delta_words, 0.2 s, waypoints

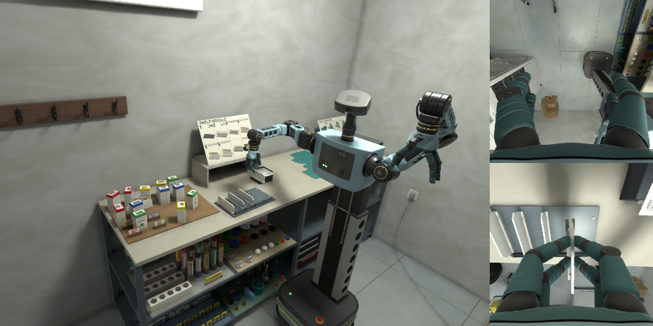R 96 781 1674, 2 100 1, 75 -2 66, 0, tips 18 -6 130, 19 7 130, -19 8 130, -19 -6 130. L 582 387 894, 0 100 0, -62 0 79, 112, tips 19 66 131, 19 -66 131, -19 -66 131, -19 66 131. Base. Camera 969, 3 40 91, 100 -6 0

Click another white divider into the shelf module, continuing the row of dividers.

R left 1 down 41 near 2 tipaway 2 cw 1 tipright 2t500525484i500460466m500461467r500539466 L right 0 B500500500
